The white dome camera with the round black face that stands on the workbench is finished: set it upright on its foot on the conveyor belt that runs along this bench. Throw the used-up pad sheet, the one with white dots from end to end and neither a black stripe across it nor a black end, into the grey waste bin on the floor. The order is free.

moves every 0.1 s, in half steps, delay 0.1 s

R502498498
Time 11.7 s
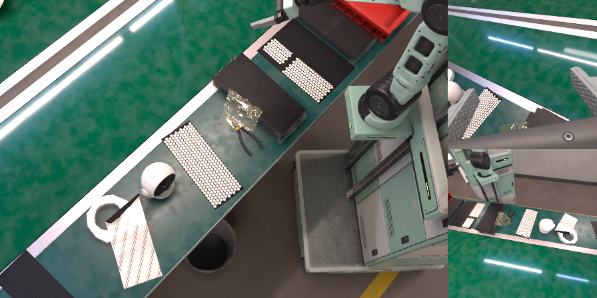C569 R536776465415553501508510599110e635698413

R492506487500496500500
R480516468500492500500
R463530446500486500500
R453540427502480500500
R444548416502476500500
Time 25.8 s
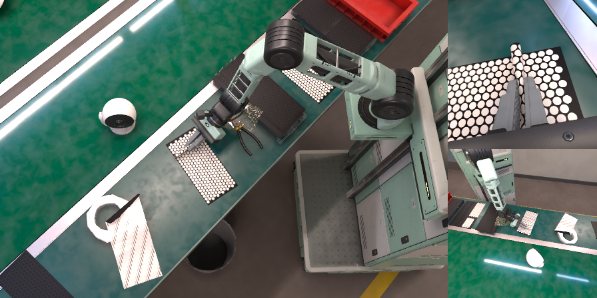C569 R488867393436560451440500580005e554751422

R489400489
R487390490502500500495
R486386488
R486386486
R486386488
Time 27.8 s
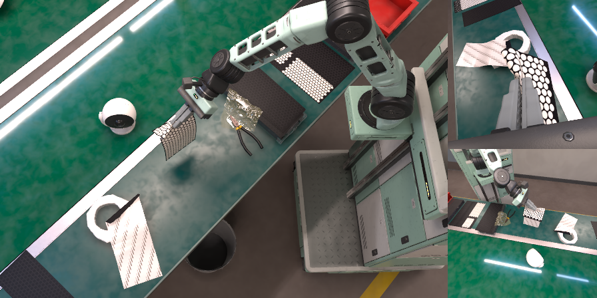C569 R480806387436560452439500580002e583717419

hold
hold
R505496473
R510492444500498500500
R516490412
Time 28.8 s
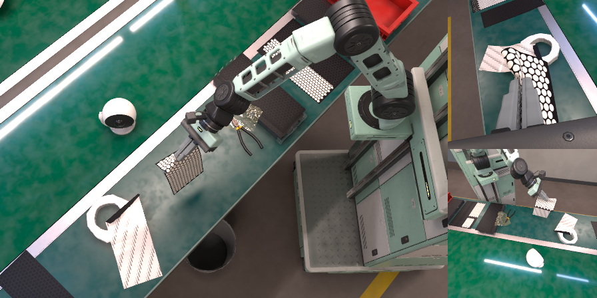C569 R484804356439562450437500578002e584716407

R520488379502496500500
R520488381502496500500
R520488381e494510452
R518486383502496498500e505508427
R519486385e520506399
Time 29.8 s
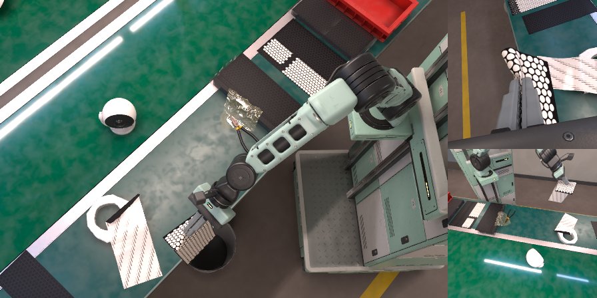C569 R492799306442564449433500575002e590720375

hold
R502498500500498500500
hold
hold
hold
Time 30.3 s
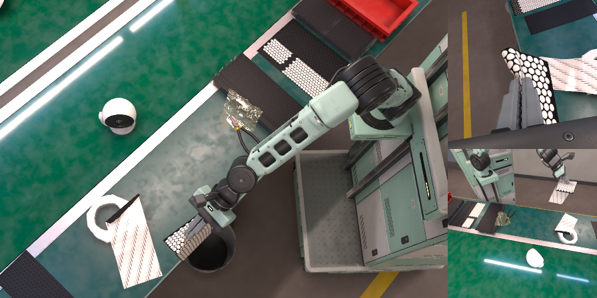C569 R492799306443564448433500574002e589720374

hold
hold
R502502500
R502514500e502514498
R502530500e502532498
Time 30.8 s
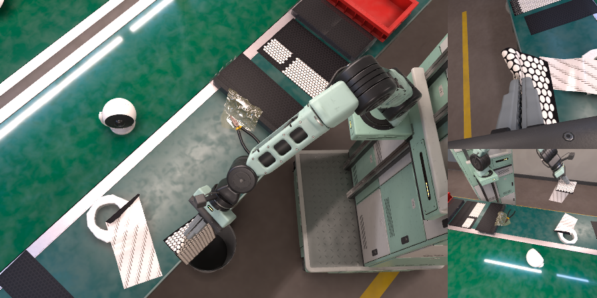C569 R492800306443564449433500574002e589721374

R502544500e500546500
R502554500e493550507
R502554500e493550507
R502552500e495548505
R502542502e500546500
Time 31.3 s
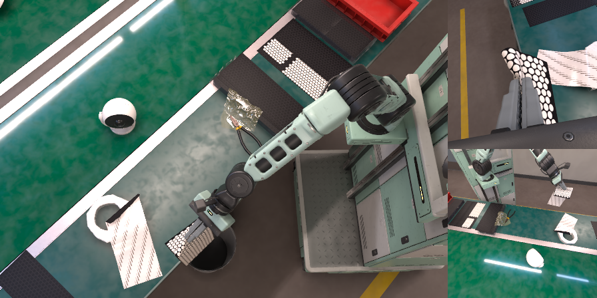C569 R492813306443564449433500574002e588732375

R502542500e502546500
R502542500e502546500
R502544500e500546500
R502540500e506544497
R502526500e511536493
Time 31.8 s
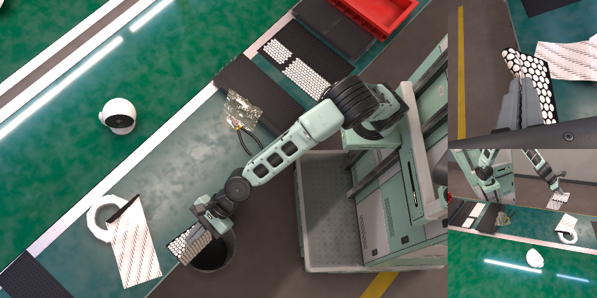C569 R492824306443564449433500574002e588744375

Re509518493
hold
hold
hold
hold
R515518490500506502500
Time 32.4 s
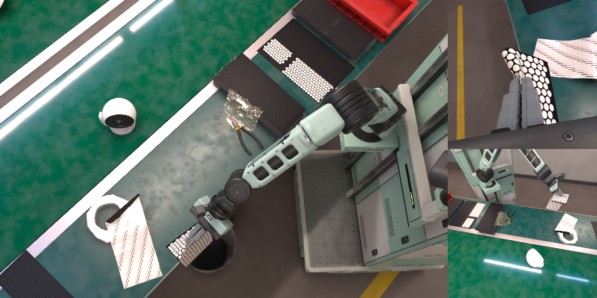C569 R492826306443564448433500574002e590746374

R526540479500512502500
R535554474500514502500
R533554476498516502500
R537554473498516504500
R542566467498520504500
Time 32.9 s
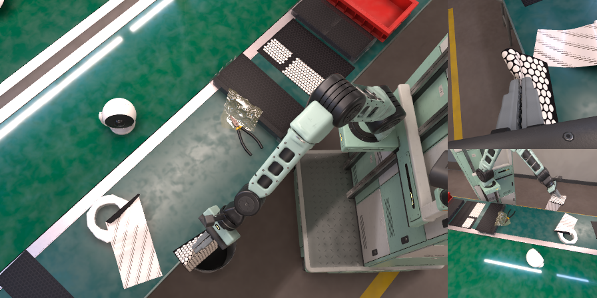C569 R498836301436563455441499581002e579751381

R548582466499524506500e474546455
R551596470499528506500
R550600476499530506500
R545604487499532506500
R542608495499532506500
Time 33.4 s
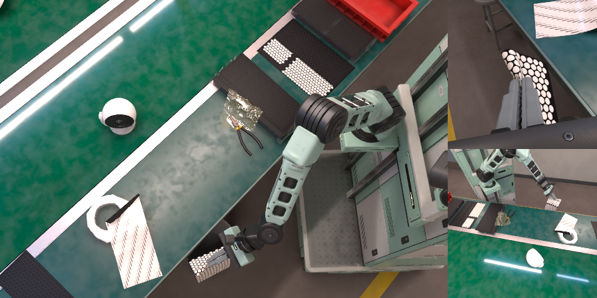C569 R509858295426559469460498592002e573764367

R535610504501534506500
R530610513501536508500
R523610525501536508500
R518610536501536508500e497596442
R512606547503534506500e496594452
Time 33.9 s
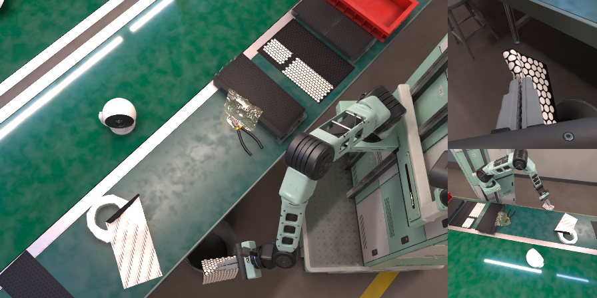C569 R516885298417555493489496599002e570787351

R506604554503534506500e495598460
R498600565503534506500
R494596569503534506500
R489590576503532506500
R485586580503530506500
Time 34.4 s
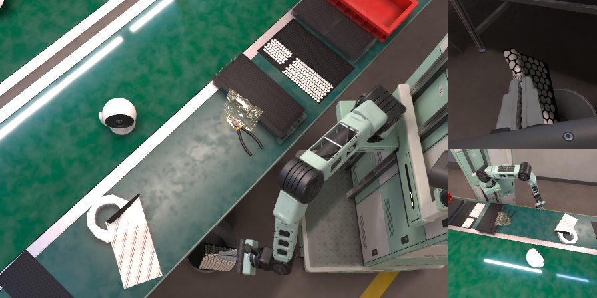C569 R516911312416550518518494598002e568810345

R482582583502530504500
R480576583502528504500
R482558571502522504500
R486542554502516502500
R494524531502510502500
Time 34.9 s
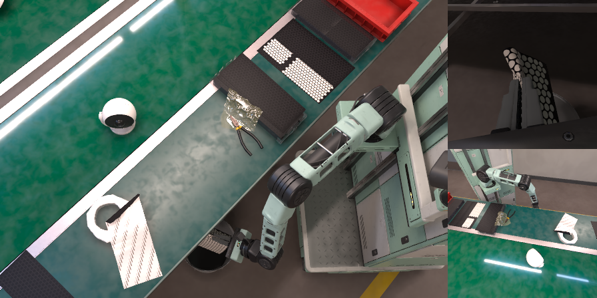C569 R512929331420547538539493592002e565827349

hold
hold
hold
hold
hold
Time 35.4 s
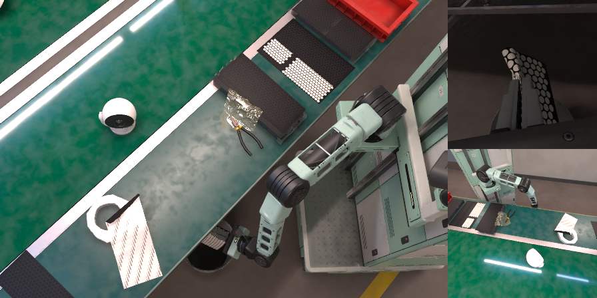C569 R511931334421546540542492591002e565829349

hold
hold
hold
hold
hold
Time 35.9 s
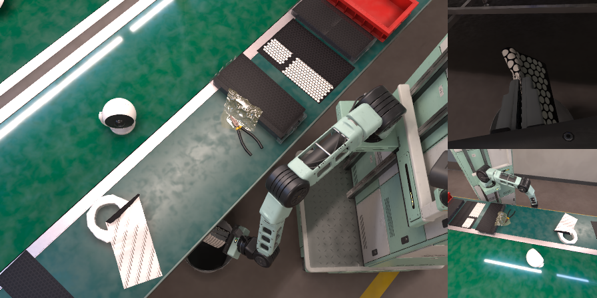C569 R511931334421546540542492591002e565829349

hold
hold
hold
hold
hold
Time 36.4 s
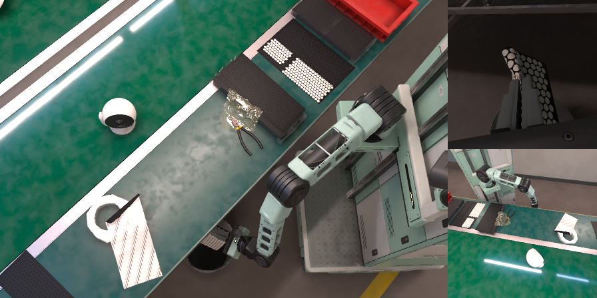C569 R511931334421546540542492591002e565829349

hold
hold
hold
hold
hold
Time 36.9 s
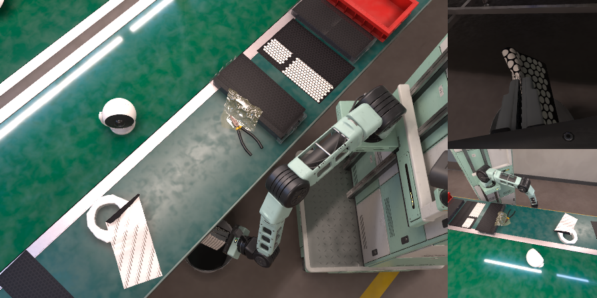C569 R511931334421546540542492591002e565829349

hold
hold
hold
hold
R502518500
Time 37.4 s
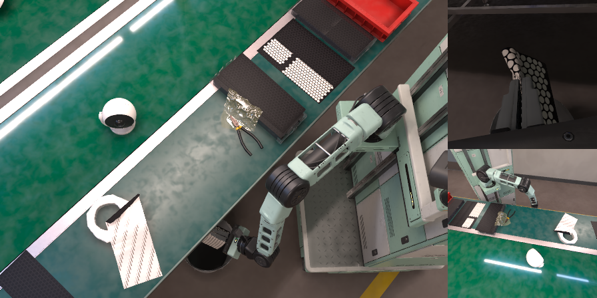C569 R511931334421546540542492591002e565829349

R504542502
R506568501
R506580499
R508590499
R508586501
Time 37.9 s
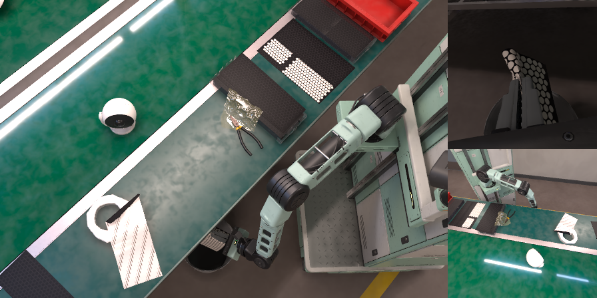C569 R512945334421546541542492590002e569845349

R506572501
R504552500
R504526500
hold
hold
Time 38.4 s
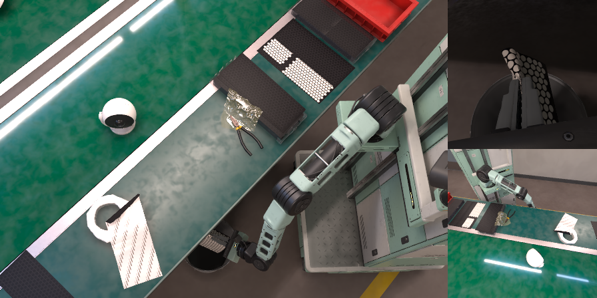C569 R513959334421546540542492591002e574858350

hold
hold
hold
R500500500
hold
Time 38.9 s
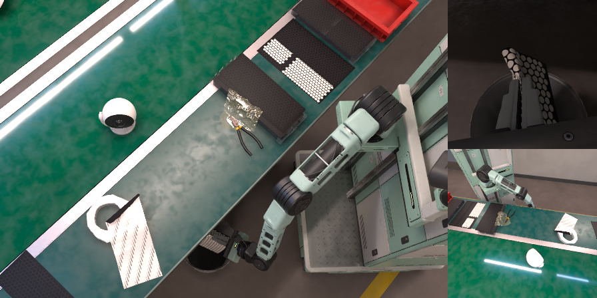C569 R513959334421546540542492591002e574858350

R500500502
hold
hold
R500496500
hold
hold
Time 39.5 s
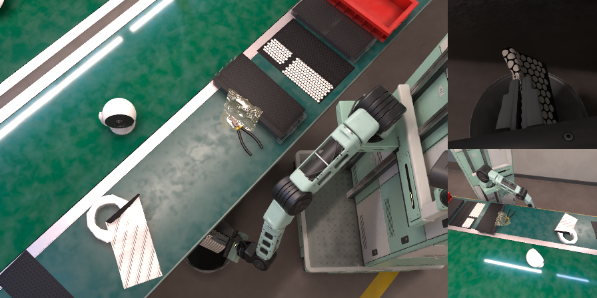C569 R513959334421546540542492591002e573858350

hold
hold
hold
R500498500500500500540
R500498500500500500540
R502498500500500500540
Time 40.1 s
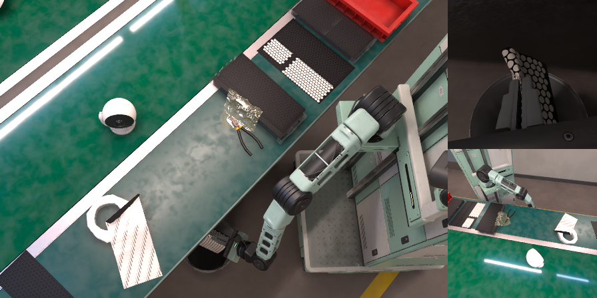C569 R512959334421546540542492591002e573857350

R502498500500500500540
R502498500500502500540
R500498500500502500540
R500500500500500500540
R500498500500500500540
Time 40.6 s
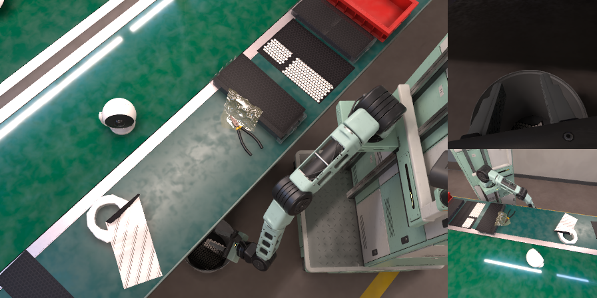C569 R513959334421547541542492590042e573858350

R502498500500500500540
R502498500500500500540
R500498500500500500540
R500498500500500500528
hold
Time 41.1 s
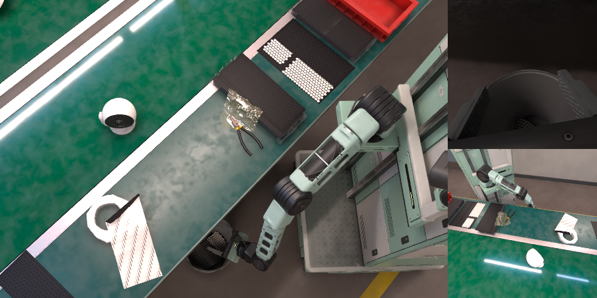C569 R512959334421547541542492590082e573858350

hold
hold
hold
hold
R500478502
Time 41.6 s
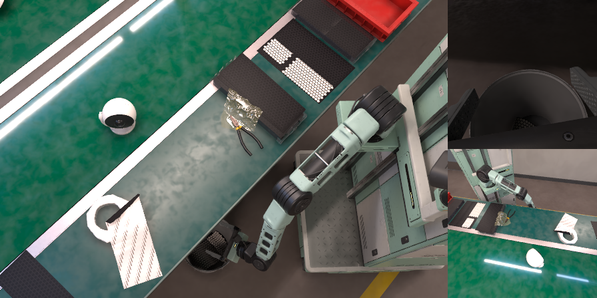C569 R513959334421547541542492590110e573858350

R502452502e481444490
R500420500e472414485
R502406500
R500410500
R500426500
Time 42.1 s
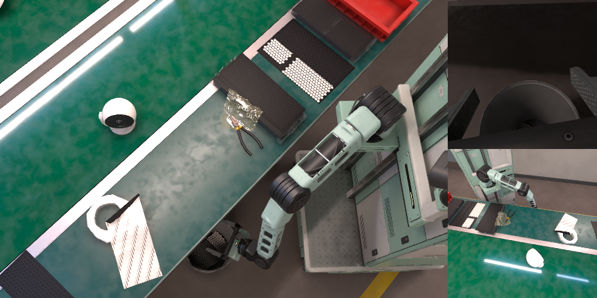C569 R513942334421547540542492591110e567838348

R500456500
hold
hold
R502498500
hold
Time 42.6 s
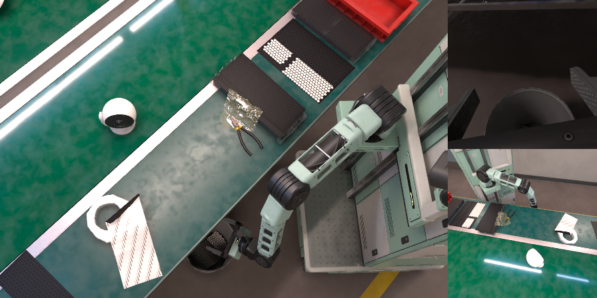C569 R513937334421547540542492590110e566833348

hold
hold
hold
hold
hold
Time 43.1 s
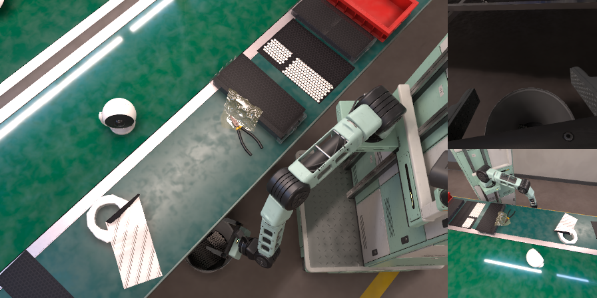C569 R513937334421547541542492590110e566833348

done
